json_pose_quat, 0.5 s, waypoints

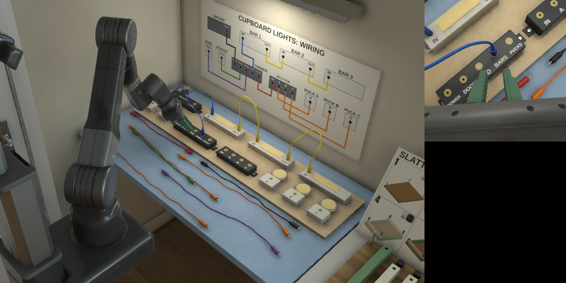R 611 184 84, 44 -34 -83, -62 -79 0, 24. Camera -469 -954 1233, 57 54 -61, 69 -72 1
{"arm": {"position": [0.611, 0.184, 0.084], "rotation": [0.093, 0.905, -0.312, 0.275], "gripper": 0.024}}

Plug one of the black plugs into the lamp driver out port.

{"arm": {"position": [0.553, 0.149, 0.090], "rotation": [0.039, 0.875, -0.477, 0.072], "gripper": 0.021}}
